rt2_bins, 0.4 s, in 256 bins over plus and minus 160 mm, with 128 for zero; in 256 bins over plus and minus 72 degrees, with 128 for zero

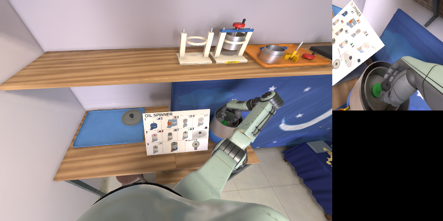R 339 -643 1007, 0 0 -100, 99 10 0, 37, tips 19 28 148, 31 84 150, 8 84 149, -13 48 80. Base. Head -30 47. Camera 99 -41 1628, 59 -34 -73, -50 -86 0

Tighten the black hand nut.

0 128 128 128 128 128 152 173 128 128 128 128 128 128 128 128 128 128 128 128 128 128 128 128 128
